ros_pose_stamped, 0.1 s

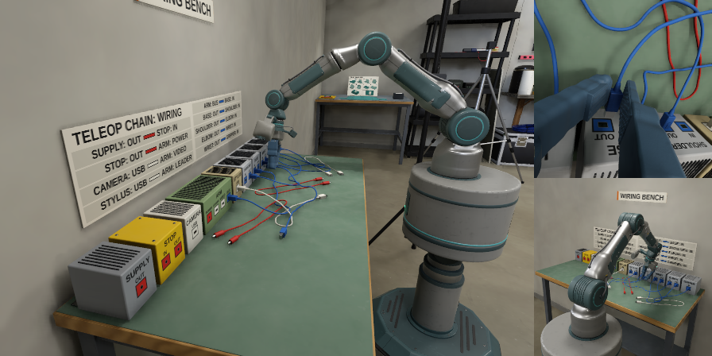R 645 262 872, -6 26 -96, -23 94 27, 15. Base. Camera 91 1285 1239, 46 -82 -34, -87 -49 0
pose: {position: {x: 0.6453, y: 0.2620, z: 0.8723}, orientation: {x: 0.118, y: -0.984, z: -0.135, w: 0.013}}
gripper: {position: 0.0152}
base: {forward: 0.0000, left: 0.0000, turn_left: 0.000}

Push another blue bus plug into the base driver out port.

pose: {position: {x: 0.6548, y: 0.2646, z: 0.8640}, orientation: {x: 0.117, y: -0.984, z: -0.135, w: 0.010}}
gripper: {position: 0.0000}
